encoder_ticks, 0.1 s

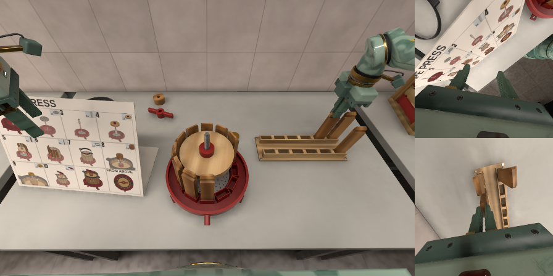R joints 101 48 -118 62 -100 86 -103, 553 -429 1008, 0 0 -100, -100 1 0, 7. L joints 102 73 -87 112 138 -122 23, 403 373 1139, 0 -1 -100, -85 -52 1, 61. Torso joints 403. Base. Head -1 52. Camera 120 -1 1433, 62 -1 -79, -1 -100 0
3196,2592,711,2759,909,3025,872,7,3203,2879,1062,3319,3622,659,2307,61,403,0,0,2048,2039,2639

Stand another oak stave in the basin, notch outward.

3223,2599,707,2776,902,3048,872,0,3204,2880,1062,3320,3623,659,2307,61,403,0,0,2048,2039,2639
